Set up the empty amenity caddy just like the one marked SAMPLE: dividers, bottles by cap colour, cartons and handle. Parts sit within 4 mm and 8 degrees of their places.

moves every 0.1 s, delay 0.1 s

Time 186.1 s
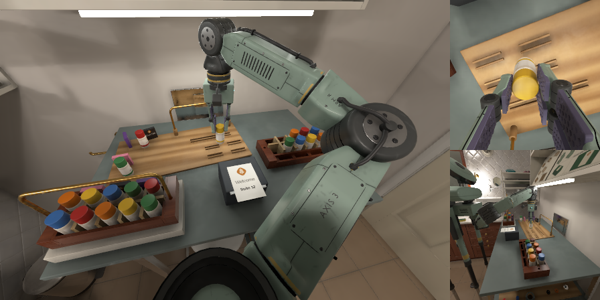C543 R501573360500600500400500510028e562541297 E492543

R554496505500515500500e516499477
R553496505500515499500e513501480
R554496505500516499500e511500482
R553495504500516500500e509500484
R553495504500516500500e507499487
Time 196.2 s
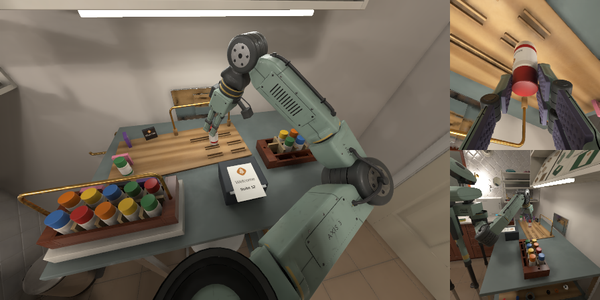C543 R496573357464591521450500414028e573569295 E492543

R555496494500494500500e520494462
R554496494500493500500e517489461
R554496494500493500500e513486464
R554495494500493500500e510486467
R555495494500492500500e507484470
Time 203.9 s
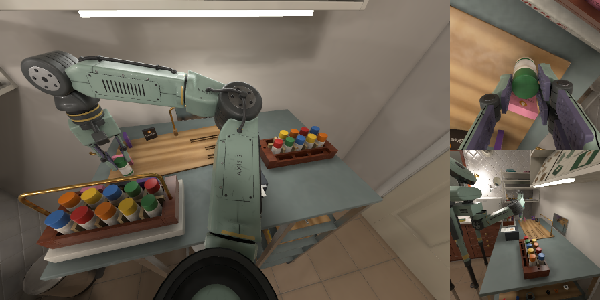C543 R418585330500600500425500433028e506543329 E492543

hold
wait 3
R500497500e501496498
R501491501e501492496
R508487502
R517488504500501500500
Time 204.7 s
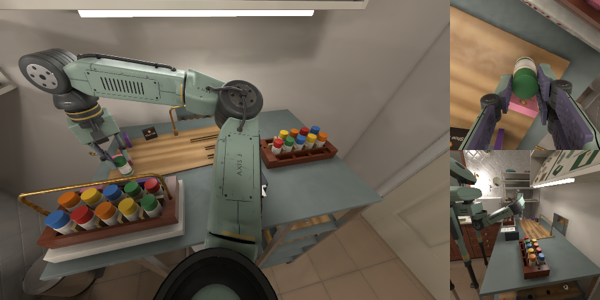C543 R418583330500600500425500433028e507541328 E492543

R531491508500505500500
R543494511500510500500
R550495513500515500500e546499487
R552495513500518499500e546497483
R552495512499519499500e544498481
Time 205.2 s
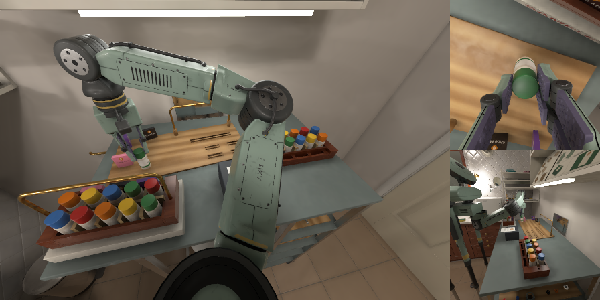C543 R438579335499600501415499447028e528541322 E492543

R554494513499518499500e544500478
R553494514500517500500e540502477
R554494514500517500500e539504476
R555495514500517499500e536503475
R554495513500516499500e532502474
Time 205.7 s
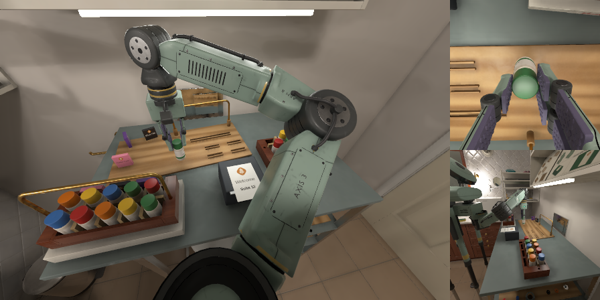C543 R468576342499600500402499478028e550542310 E492543

R553495514500516499500e529503474
R553495514500516499500e525504476
R553495514500516499500e523503476
R555495514500517500500e521503475
R554496513500517500500e518502477
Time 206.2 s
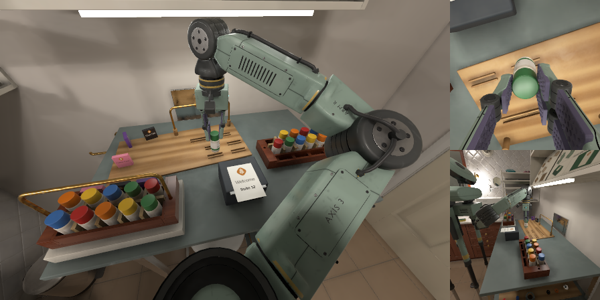C543 R497573350500600500400500509028e564545296 E492543

R554496513500517499500e515502479
R554495514500518499500e512500481
R553495514500519500500e510501483
R550495513500518499500e507498486
R550495513500517499500e505498489
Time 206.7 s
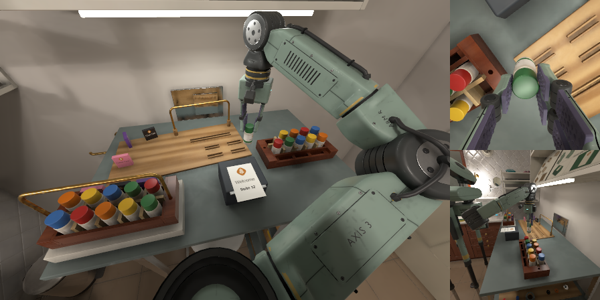C543 R526571357499600500409499541028e571545286 E492543

R543496511500512499500e503499492
R534499509500506499500e502501495
R521503506501502499500
R509507503
R502506501
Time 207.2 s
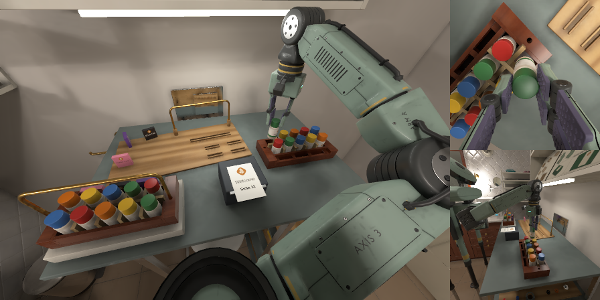C543 R544570362500600500416500555028e572546284 E492543

R500502500500500500500
R500500500
hold
hold
R499502500
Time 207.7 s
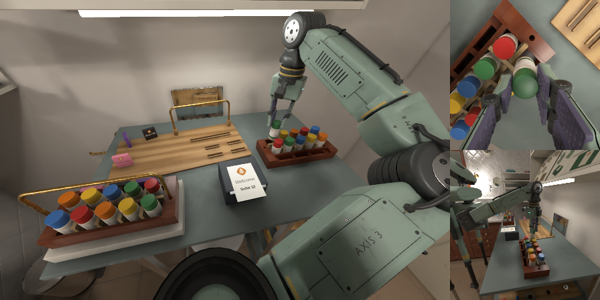C543 R545571362500600500416500555028e573546284 E492543

R499504500499500500500
R500508501e501500499
R500512501e502499495
R500516500e502496492
R500518499e503500493
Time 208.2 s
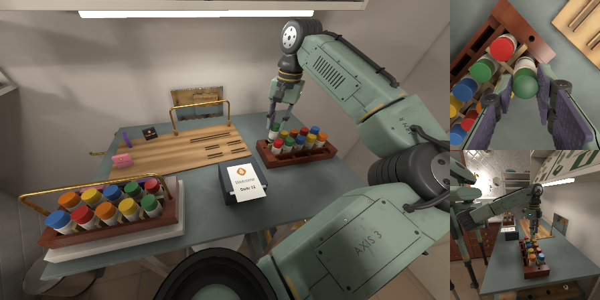C543 R545576362500600499416500555028e573546282 E492543

R500517499e504505496
R500515500500500501500e504507498
R500511501
R500508500
hold
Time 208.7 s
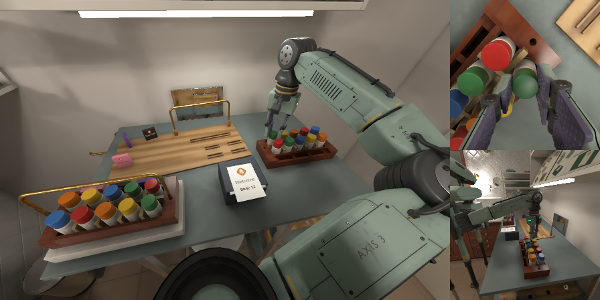C543 R545584362499600499416500555028e575549281 E492543

hold
R500501500500500500510
R500501500500500500506
hold
hold
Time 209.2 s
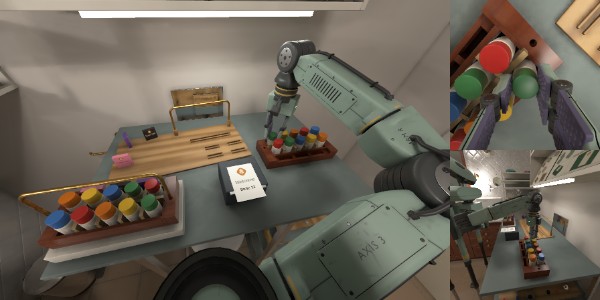C543 R544584362499600500416500555034e575549281 E492543

hold
hold
R500494500
R500488500
R498483500
R495482500
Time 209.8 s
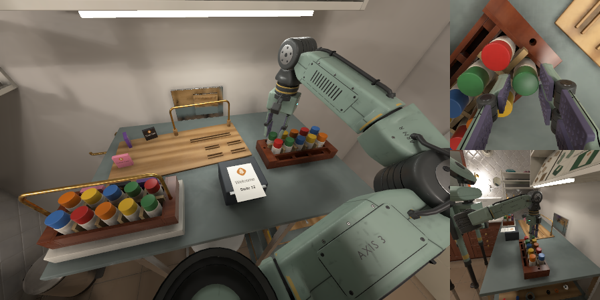C543 R544581362499600500416499555034e574547281 E492543

R486487501
R475494501500498500500e492492508
R463500502500494500500e491494512
R453502502500490500488e489497518
R448503503500487500500e487498522
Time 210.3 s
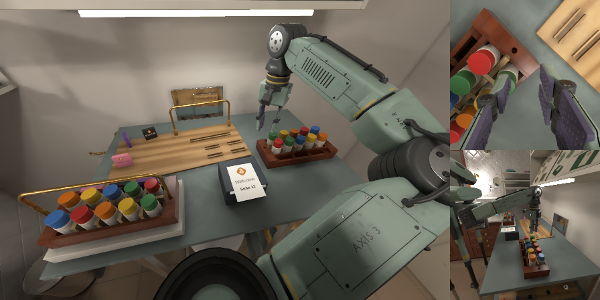C543 R531577362499600500413500550034e570544287 E492543

R446503503500486500500e484498525
R446503502500485500500e482498525
R448502502500486500500e480499525
R446501503500486501500e477498527
R447501503500487501500e475498527
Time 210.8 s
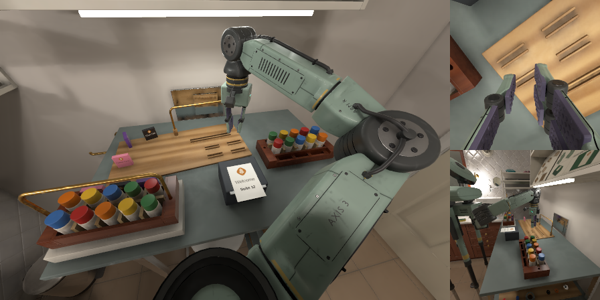C543 R502578364500600499403500525022e559542301 E492543

R448502503501488501500e473498526
R447503503501488500500e471499526
R449502503500488500500e469499525
R450502502500489501500e468499523
R448502502500489501500e465500523
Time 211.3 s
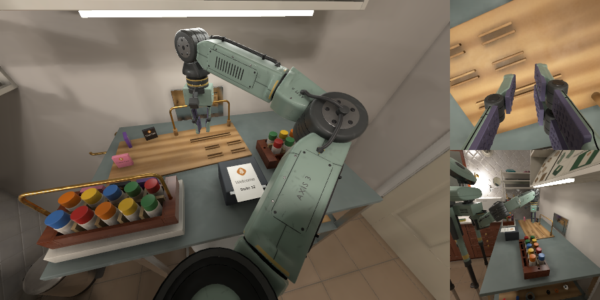C543 R474579365500600499400500503022e543542315 E492543

R447502503501488500500e462500522
R446502503501487500500e459501521
R447503503500487501500e458502518
R447503503500487501500e457503516
R447502502501487500500e454503514
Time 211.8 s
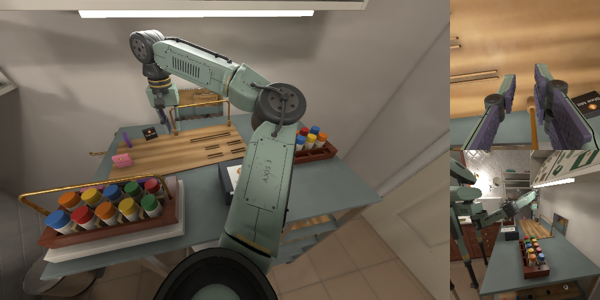C543 R446580367500600499402500480022e520542326 E492543

R446502502501486500500e452504512
R447502503501486501500e451505509
R447502503501486501500e450504505
R447502503501486500500e447505502
R452502503501490500500e450505499
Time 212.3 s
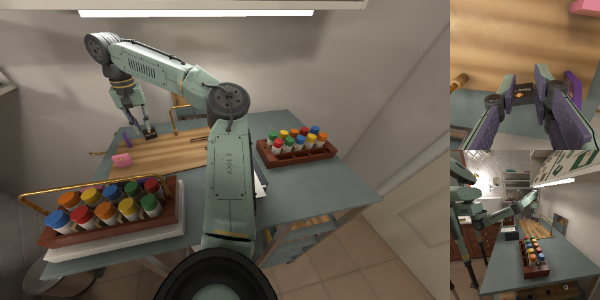C543 R417581368500600500411500455022e492544330 E492543

R459503502500493501500e456505497
R472504502
R485505502
R495504502501500500500
hold
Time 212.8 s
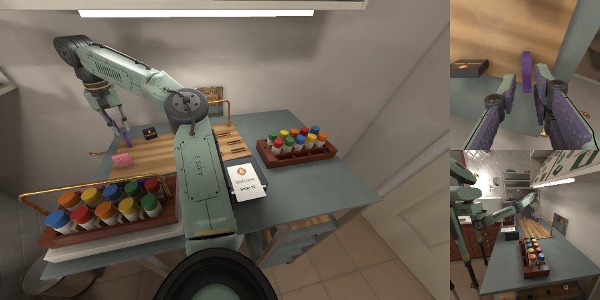C543 R401583369500600499415500447022e477547329 E492543

R500500500
hold
hold
R500502500
R500506499
R500510500500499500500
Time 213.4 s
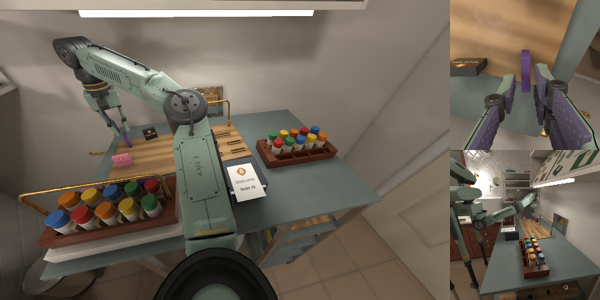C543 R400584369500600500415500447022e478547329 E492543

R500512500
R500511500
R500508500
hold
hold
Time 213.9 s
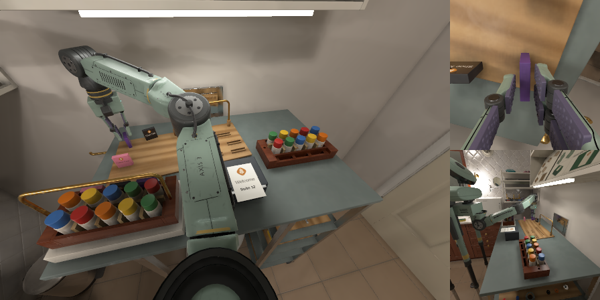C543 R400589369500600500416500447022e479550330 E492543

R500500500500500501488
hold
R500500500500500500500
hold
hold
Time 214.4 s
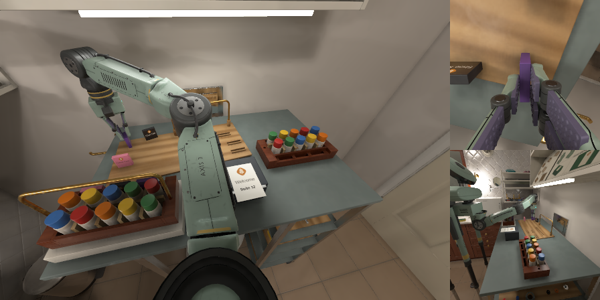C543 R400589369500600500415500447012e479550330 E492543

hold
R500494500
R501488500
R504485499
R510486498e508490498
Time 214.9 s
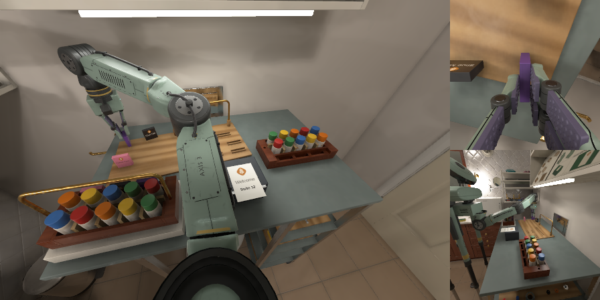C543 R401586369499600500415500447012e479548330 E492543

R523490496500504500500e526489500
R536493493501508500500e541491502
R544497492501513500500e549492501
R544498491500516500500
R543498491500519500500
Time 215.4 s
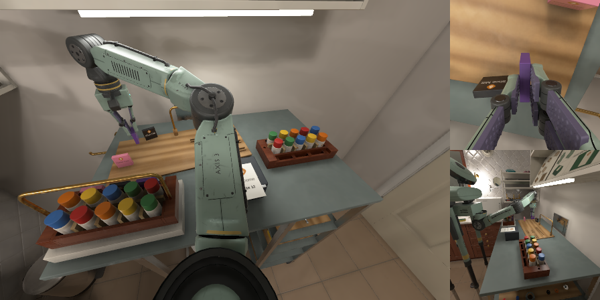C543 R417582366499600502409500459012e500543329 E492543

R542497491501520501500
R541497491501519501500e543491489
R543497491500519501500e543490486
R545497490500519500500e543495485
R546497490500519501500e542507488
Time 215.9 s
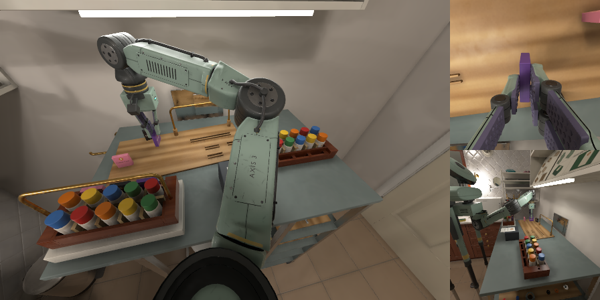C543 R440580361499600504400499493012e524540323 E492543

R548497491500519501500e543509486
R550496491500519501500
R550496491500519501500
R551497491501519501500
R551497491501519501500e539499468
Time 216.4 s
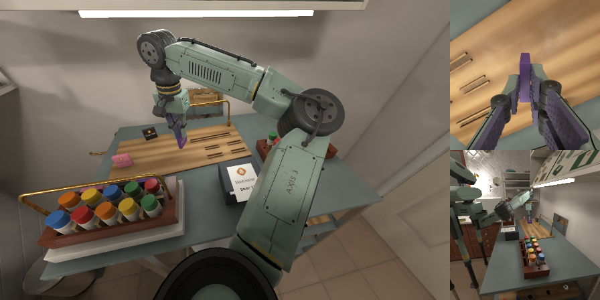C543 R466579356498600507404496529012e548543312 E492543

R552497490500519501500e538499464
R551497489500519501500e534501464
R551497489500519501500e533503463
R551497488500519501500e531504461
R551497487500519502500e528505460
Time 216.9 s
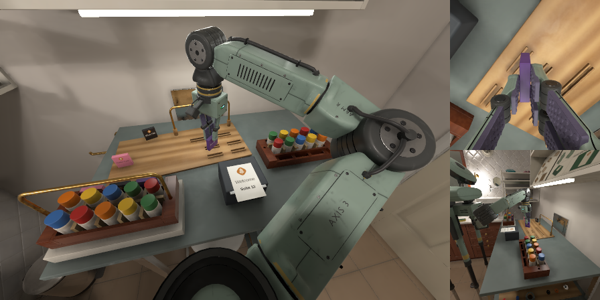C543 R494577350498600509421493561012e567543291 E492543

R550498487500519502500e525506459
R549497487501519502500e520500455
R546498488501518501500e515498457
R545498489500518502500e513501461
R544498491500518502500e511504466
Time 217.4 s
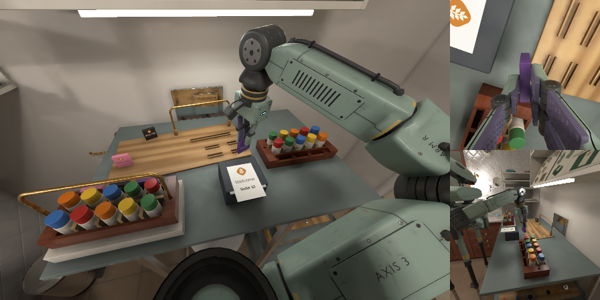C543 R521575343497599512447489584012e578545268 E492543

R545499493500519502500e509505469
R547501495500518502500e508507472
R550502498501516502500e506508476
R546504501501511501500e505509482
R537506504500506500500e504509491
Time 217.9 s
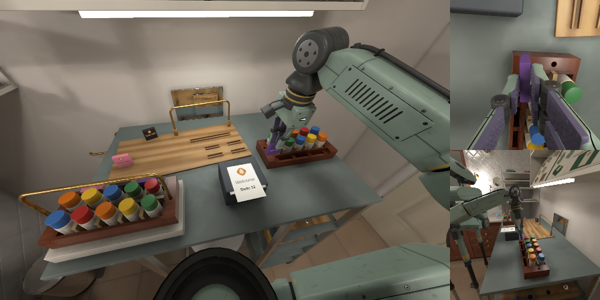C543 R546576340496599514477486596012e582549254 E492543

R523508504e503507496
R511509502e502505498
R503506500e501503498
hold
hold
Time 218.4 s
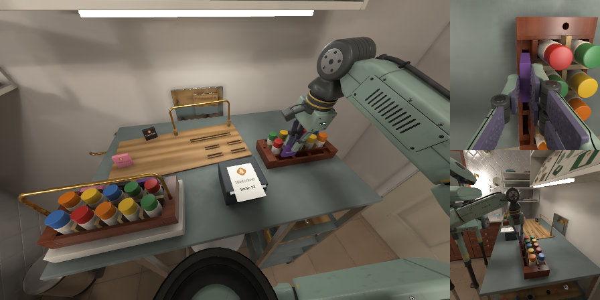C543 R555579341497599514480486597012e583552253 E492543

hold
R500502501
R500505502
R499507502
R499508502
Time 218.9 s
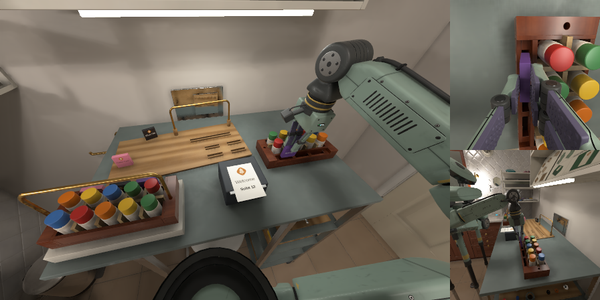C543 R555581342497599513480486597012e583552253 E492543

R500507502
R500505502
R499506502498499499500
R499508502497499499500
R500510502497500499500
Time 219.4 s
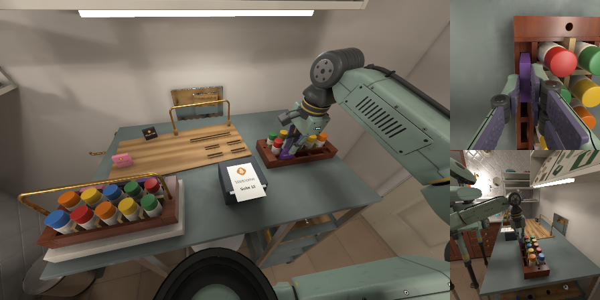C543 R554585343498599511479489597012e583554255 E492543

R500509501497500499500
R500507501497500500500
R500505501498500500500
hold
hold
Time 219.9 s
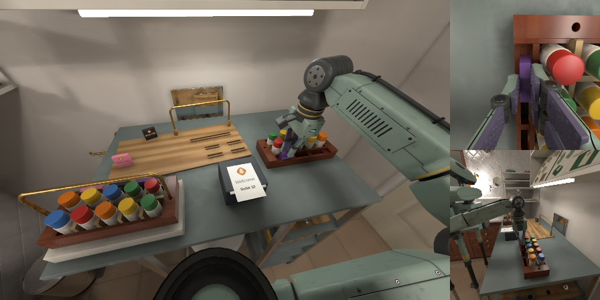C543 R554588343499600507479493597012e583554257 E492543

R500501499500500500504
hold
R500500499
hold
hold
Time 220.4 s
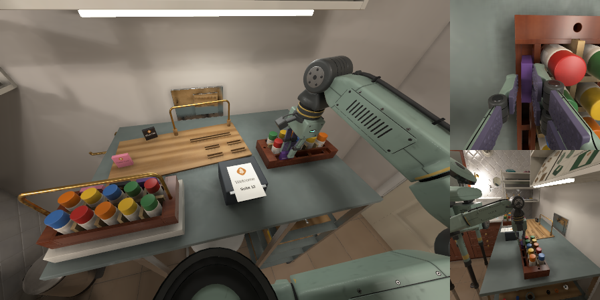C543 R554588343499600507479493597016e583554257 E492543

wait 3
R500494500
R500487500e497490500
R500480500
R497477501
R487482503
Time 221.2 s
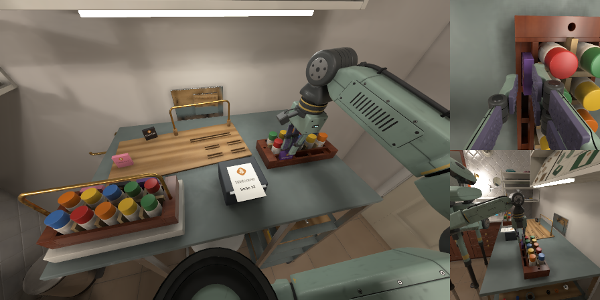C543 R554582343498600507479493598016e582550258 E492543

R475488506
R462493510499498500500e491487521
R452496512499496499506e489486526
R447499513499496499500e487488531
R445500514499495500500e485489534
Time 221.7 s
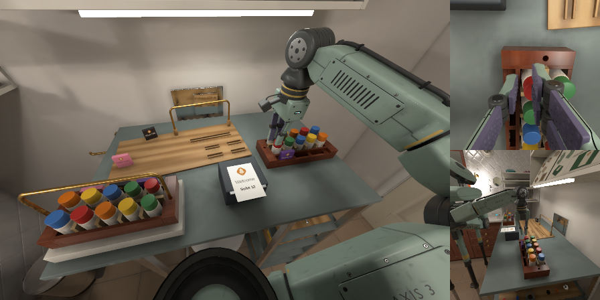C543 R536577347499600506475494597020e576543270 E492543

R446501513499495500500e483490534
R446502513500495500500e480490534
R446502513500495500500e478494537
R447502513499495500500e478504543
R445502514499496501500e475506545
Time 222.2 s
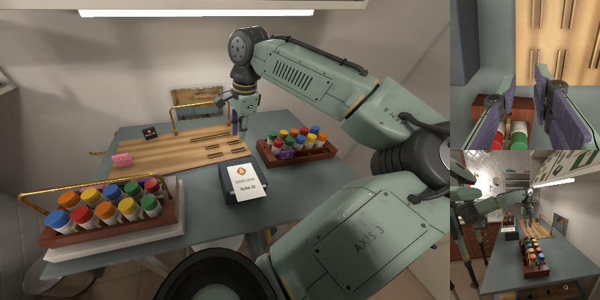C543 R507577355500600505467496594022e565540291 E492543

R445503514500496501500e470501540
R447502514500496500500e467495534
R445502514500495500500e462495534
R445503514500495500500e460496532
R446504514500496500500e460506533
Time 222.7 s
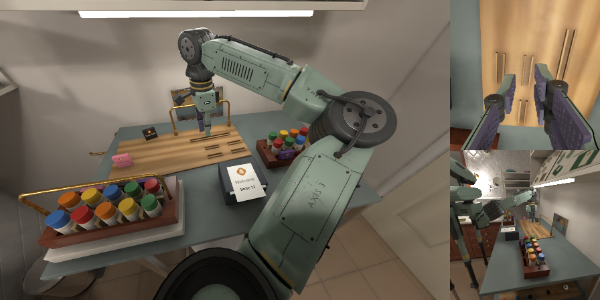C543 R477579362500600503459498591022e546538311 E492543

R446503514500496500500e457513535
R447503514500495500500e455510530
R447503515499495500500e452505524
R447503515499495500500e450503519
R446503517500495501500e447504516
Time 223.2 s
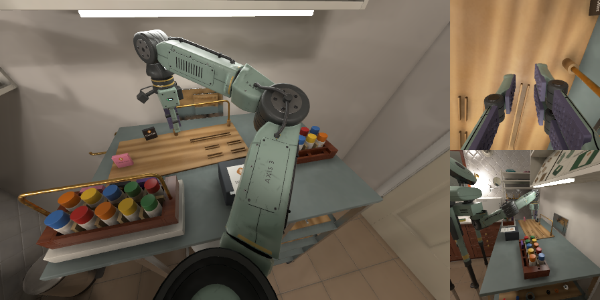C543 R447580370500600500451500587022e519543326 E492543

R448503518501496501500e448505512
R452503517500496500500e446505509
R459504516e453505504
R471505512
R485506507
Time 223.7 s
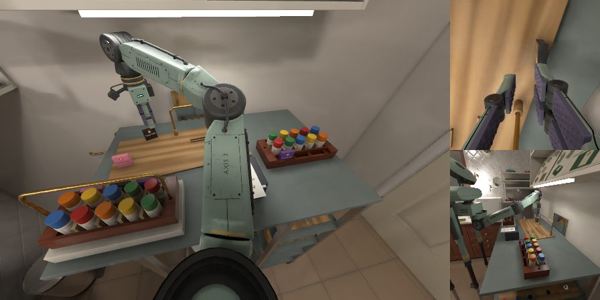C543 R422582378501600499446501584022e493545330 E492543

R495504504
R499501502501500501500
hold
R501500500
hold
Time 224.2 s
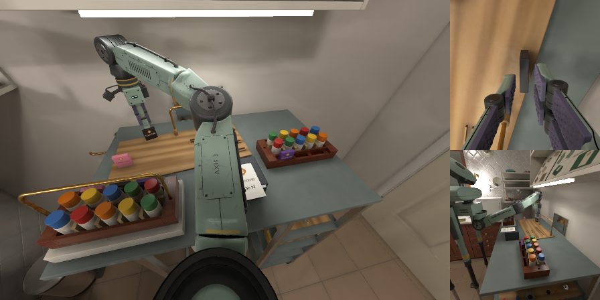C543 R419584379500600500446500584022e492546331 E492543

R501503500
R500505500500501500500
R500509500
R500512500
R500511500
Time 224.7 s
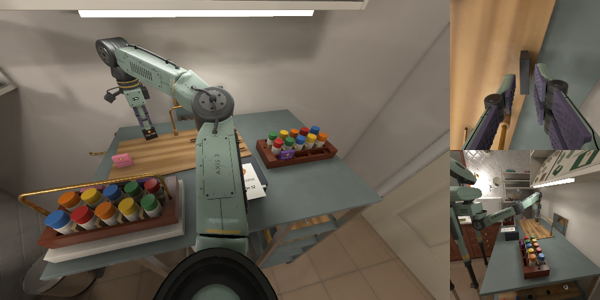C543 R420586379500600500447500585022e493548331 E492543

R500507500
hold
R500501500
R500501500500500500488
hold
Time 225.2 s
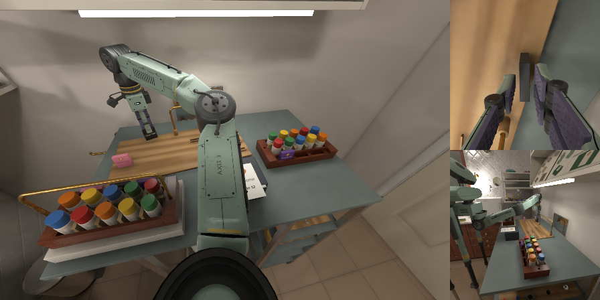C543 R420589379500600500447500585021e494549332 E492543

hold
hold
hold
hold
R500494500
R501488500
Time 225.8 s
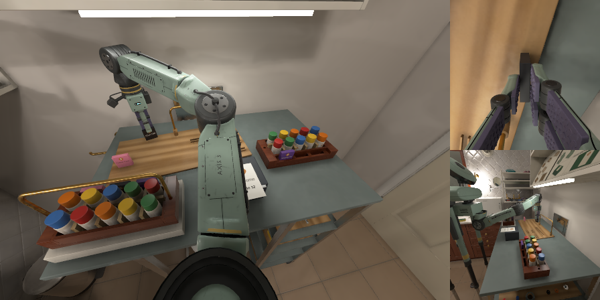C543 R420589379500600500447500585012e494548332 E492543

R504484498
R509485497
R520489494500501500500e522491496
R533494490e537492495
R543497487501502500500e549494493
